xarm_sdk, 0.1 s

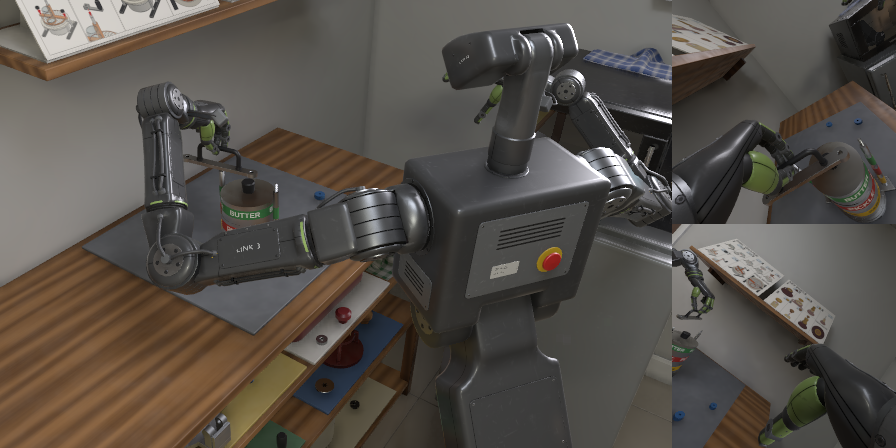R 460 -202 343, 50 50 -71, 50 50 71, 96, tips 15 -13 123, 21 105 124, 4 106 125, -13 107 121, -27 101 104. L 504 349 284, 21 -21 -95, -71 64 -30, 5, tips 15 -37 123, 24 -57 125, 6 -57 124, -10 -43 56, -22 -42 51. Base. Camera -716 611 933, 76 -33 -56, -37 -93 5
right.set_servo_cartesian([460.5, -202.4, 343.4, 134.9, 0.3, 134.9])
right.set_gripper_position(850)
right.move_thumb(14.9, -12.5, 122.9)
right.move_index(20.8, 105.5, 124.3)
right.move_middle(4.0, 106.4, 125.1)
right.move_ring(-12.7, 107.3, 121.4)
right.move_little(-27.2, 101.5, 103.7)
left.set_servo_cartesian([503.6, 349.3, 284.3, -162.7, -0.8, -132.1])
left.set_gripper_position(46)
left.move_thumb(15.0, -37.1, 123.4)
left.move_index(23.8, -57.2, 125.0)
left.move_middle(5.6, -57.3, 124.2)
left.move_ring(-10.1, -43.3, 55.8)
left.move_little(-21.8, -41.7, 51.0)
base.move(0.0, 0.0, 0.0)

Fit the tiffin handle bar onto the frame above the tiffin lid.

right.set_servo_cartesian([460.4, -202.5, 343.4, 134.9, 0.2, 134.9])
right.set_gripper_position(849)
right.move_thumb(14.9, -12.7, 123.1)
right.move_index(21.3, 105.0, 124.7)
right.move_middle(4.0, 106.9, 125.1)
right.move_ring(-12.8, 107.2, 121.4)
right.move_little(-28.0, 104.5, 101.9)
left.set_servo_cartesian([502.4, 308.0, 287.1, -163.0, -1.5, -140.1])
left.set_gripper_position(0)
left.move_thumb(16.2, -51.1, 118.3)
left.move_index(22.3, -50.0, 121.9)
left.move_middle(5.4, -50.9, 121.3)
left.move_ring(-10.2, -43.6, 55.6)
left.move_little(-21.4, -41.7, 51.0)
